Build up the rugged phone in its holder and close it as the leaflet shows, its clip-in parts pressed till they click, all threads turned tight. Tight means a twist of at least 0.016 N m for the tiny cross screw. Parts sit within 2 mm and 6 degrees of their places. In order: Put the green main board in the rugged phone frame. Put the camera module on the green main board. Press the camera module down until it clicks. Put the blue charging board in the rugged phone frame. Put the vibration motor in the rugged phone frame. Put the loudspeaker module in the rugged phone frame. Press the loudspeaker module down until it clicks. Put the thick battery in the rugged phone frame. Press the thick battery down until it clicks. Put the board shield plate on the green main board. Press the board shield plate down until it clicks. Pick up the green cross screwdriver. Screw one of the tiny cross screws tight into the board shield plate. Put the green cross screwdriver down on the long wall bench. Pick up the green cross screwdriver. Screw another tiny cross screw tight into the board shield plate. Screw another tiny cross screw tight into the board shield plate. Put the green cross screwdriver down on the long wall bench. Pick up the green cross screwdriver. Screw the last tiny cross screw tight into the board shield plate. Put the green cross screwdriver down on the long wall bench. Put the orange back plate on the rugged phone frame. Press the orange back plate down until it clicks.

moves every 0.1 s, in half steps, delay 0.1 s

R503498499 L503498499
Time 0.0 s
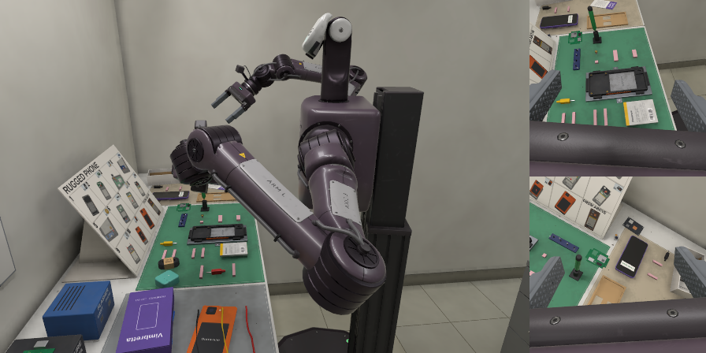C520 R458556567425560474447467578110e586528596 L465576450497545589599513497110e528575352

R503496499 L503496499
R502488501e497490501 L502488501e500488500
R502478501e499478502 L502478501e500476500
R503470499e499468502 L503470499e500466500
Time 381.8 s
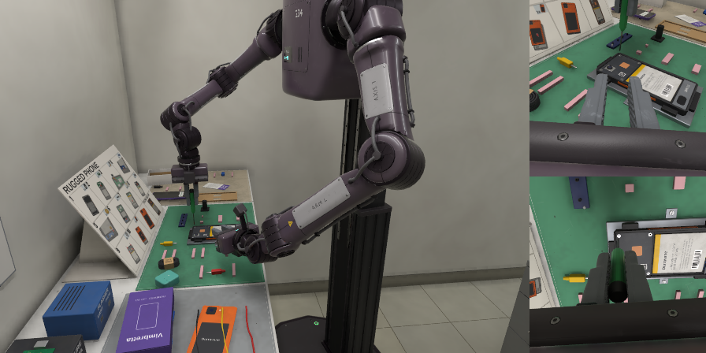C520 R441619505500600500597500525014e462527573 L466622468441521578580500560020e557548394

R500498500500456500500
R502498501499452502500
R503498499499444502500
R501496498500450500500
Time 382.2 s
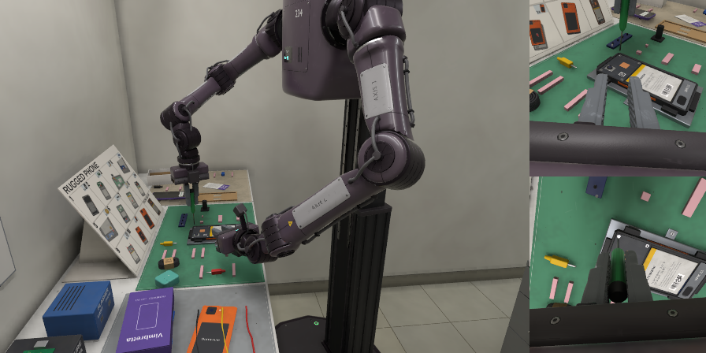C520 R441619505500600500580500560014e460525573 L466622468441521578580500560020e557548394

R501496498500456500500
R500498500500450500500
R501498498500444500500
R501498498500450500500
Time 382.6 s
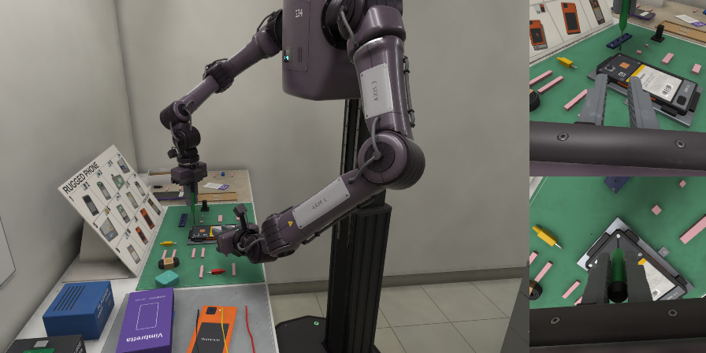C520 R440619505500600500556500583014e459523572 L466622467441521578580500560020e557548394

R501498498500456500500
R503498499500452500500
R503498499499444502500
R503498499499450502500
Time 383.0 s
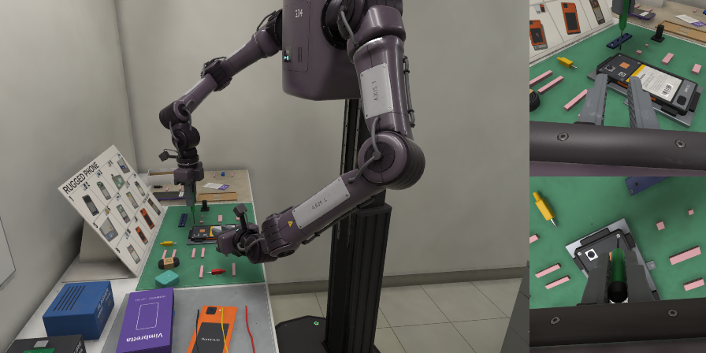C520 R440619504500600500514500599014e457521571 L466622467441521578580500560020e557548394

R503496499500458500500
R503496499500450500500
R503498499500444500500
R501498498500450500500
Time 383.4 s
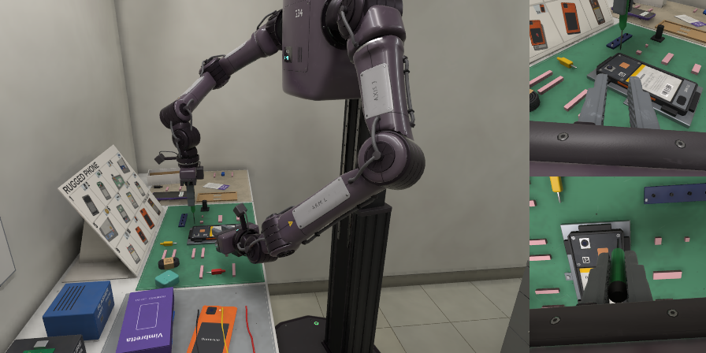C520 R441618504500600500481500598014e456520571 L466622468441521578580500560020e557548394

R501498498500456500500
R503498499500450500500e489486489
R504498500500444500500
R503498499500450500500
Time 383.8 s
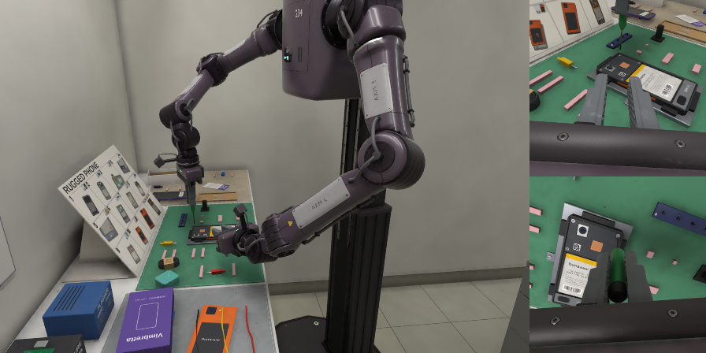C520 R441618503500600500440500580014e454517569 L466622467441521578580500560020e557548394

R504498500500462500500
R503496499500478500500
R502498501
hold
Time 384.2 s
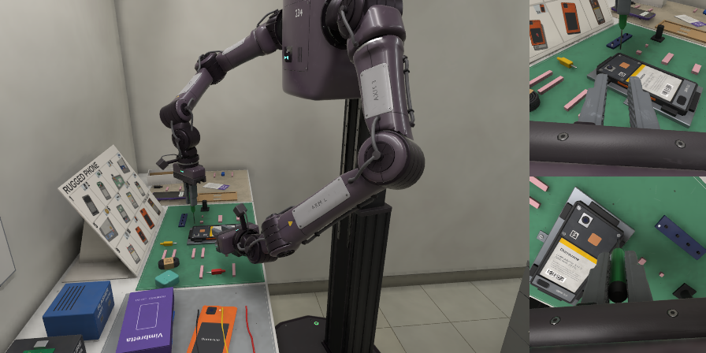C520 R441618503500600500426500568014e453516569 L466622467441521578580500560020e557548394

hold
R504498501499474502500
R504498500499448502500
R503498499500448500500
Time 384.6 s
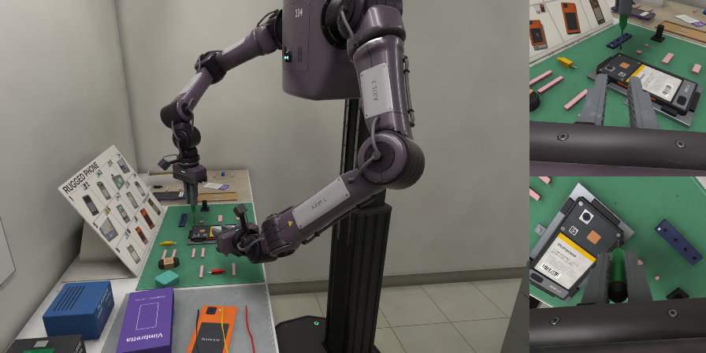C520 R441618503500600500415500552014e453515569 L466622468441521578580500560020e557548394

R504498500500456500500
R503496499500452500500
R504498501500444500500
R504498501500450500500
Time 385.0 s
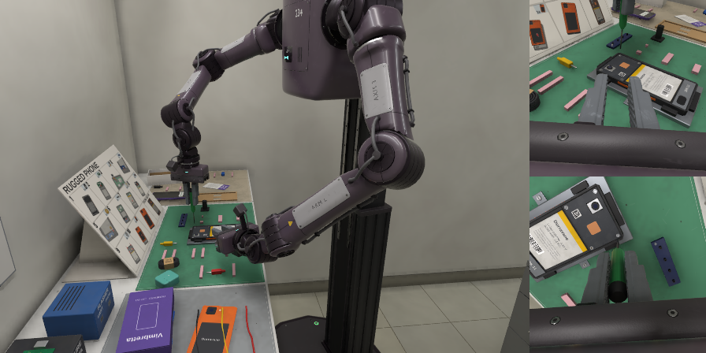C520 R441618503500600500401500515014e452513568 L466622467441521578580500560020e557548394

R504498501500456500500
R504498500500450500500
R506498502500444500500
R504500500500450500500
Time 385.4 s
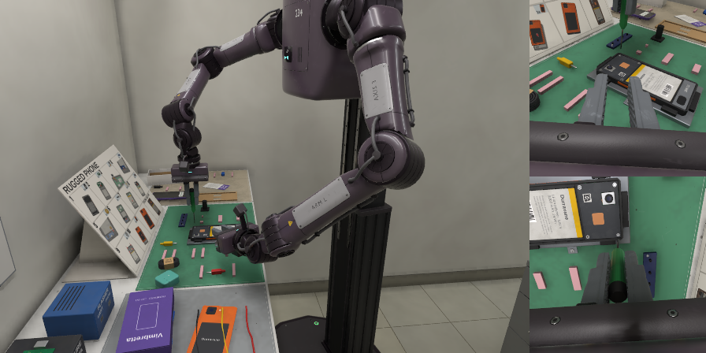C520 R442618503500600500403500476014e450510567 L466622467441521578580500560020e557548394

R504506501500462500500
R502504501500480500500
hold
hold
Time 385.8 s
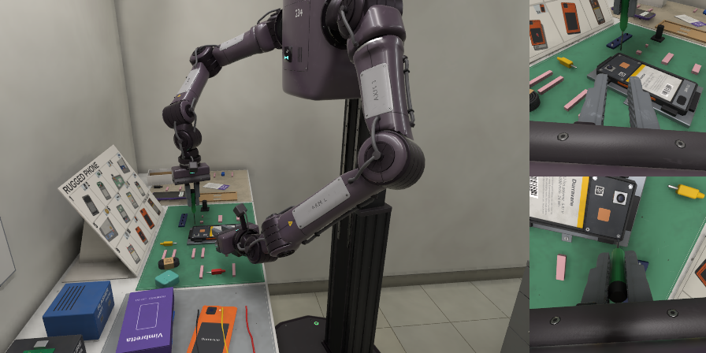C520 R442619503500600500409500459014e450510566 L466622467441521578580500560020e557548394

hold
R502502501499508502500
R502506501499516502500
R500508500500512500500
R500508500
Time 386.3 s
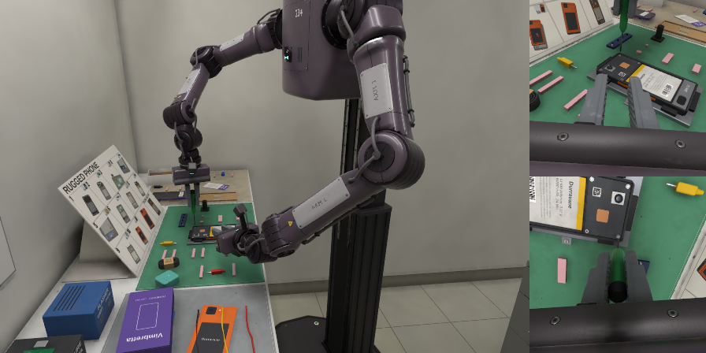C520 R442620503500600500406500466014e450511566 L467622468441521578580500560020e557548394

R502506501
R504506501
R504504501
R504502501
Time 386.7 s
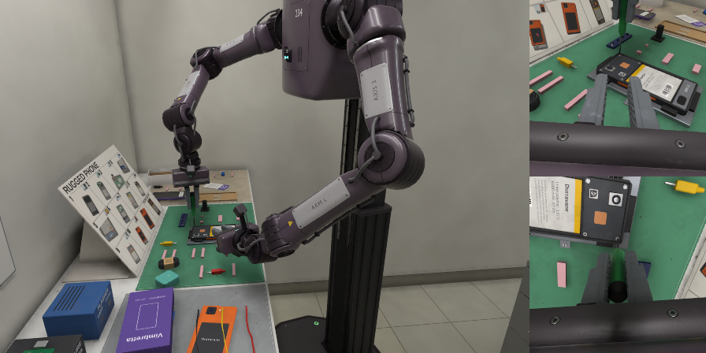C520 R442621503500600500406500467014e450512565 L466622467441521578580500560020e557548394

hold
hold
R501498503
R502490501
R502482501
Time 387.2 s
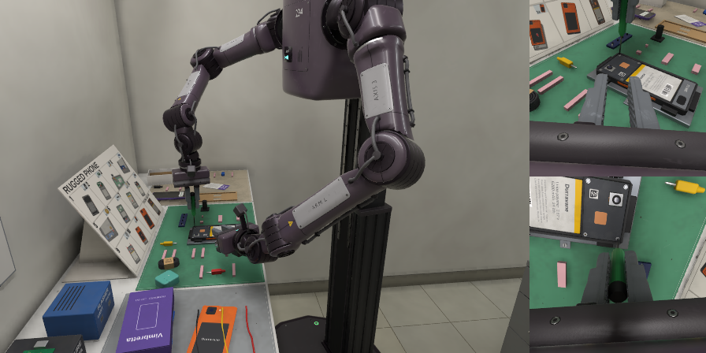C520 R442621503500600500406500467014e450511566 L467622467441521578580500560020e557548394

R502478501
R502486501
hold
R502502501
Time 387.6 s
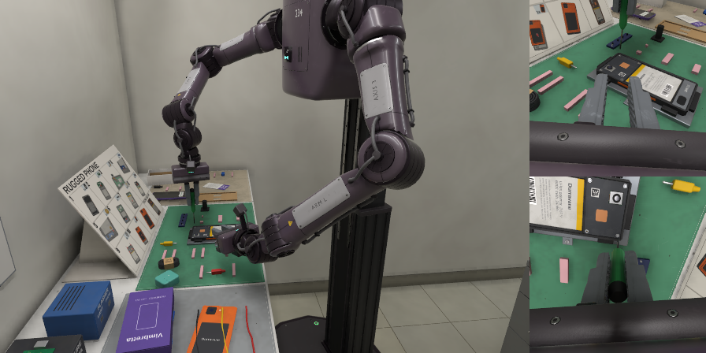C520 R442618503500600500406500467014e450510567 L467622468441521578580500560020e557548394

R502504501
R502504501
hold
hold
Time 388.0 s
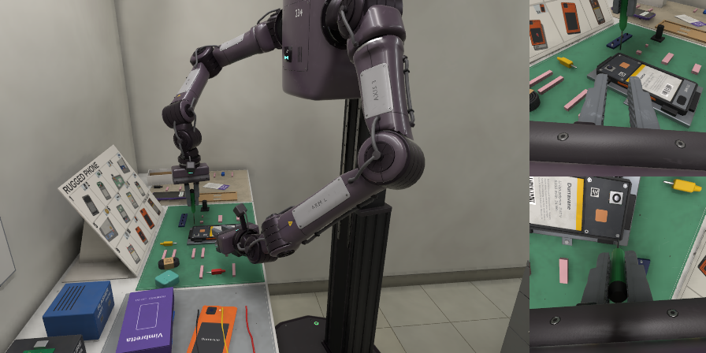C520 R442619503500600500406500467014e450510566 L466622467441521578580500560020e557548394

hold
hold
R502502501
R504506501500496500500
R504508501
